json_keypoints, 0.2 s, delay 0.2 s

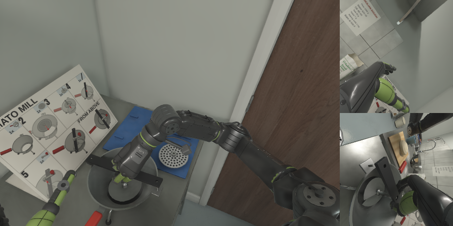R 515 -107 151, 56 1 -83, -18 98 -11, 20, tips 15 28 124, 24 60 125, 6 67 125, -10 43 56, -22 42 51. L 497 97 413, 64 -76 12, -75 -65 -10, 96, tips 15 12 123, 21 -106 124, 4 -106 125, -13 -107 122, -28 -104 102. Camera 239 135 727, 35 -64 -68, -84 -54 7
{"right": {"points": [447.2, -107.9, 250.7, 518.2, -126.4, 153.6, 511.1, -87.1, 149.2], "thumb": [14.7, 28.2, 123.7], "index": [24.3, 59.7, 124.6], "middle": [6.5, 67.1, 124.8], "ring": [-10.1, 43.4, 55.7], "little": [-21.9, 42.1, 50.9]}, "left": {"points": [419.7, 188.4, 398.6, 453.0, 59.6, 407.4, 540.2, 135.1, 418.9], "thumb": [15.0, 12.0, 123.1], "index": [21.1, -105.6, 124.2], "middle": [4.0, -106.2, 125.3], "ring": [-12.6, -106.9, 121.5], "little": [-28.2, -104.4, 102.2]}}

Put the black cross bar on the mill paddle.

{"right": {"points": [448.4, -107.6, 250.3, 521.6, -139.2, 154.6, 509.8, -73.6, 147.3], "thumb": [14.9, 16.0, 123.8], "index": [24.3, 79.6, 124.8], "middle": [6.4, 77.6, 124.9], "ring": [-10.1, 42.4, 58.7], "little": [-21.9, 41.1, 53.9]}, "left": {"points": [420.3, 188.5, 398.5, 453.6, 59.7, 407.2, 540.8, 135.2, 418.7]}}
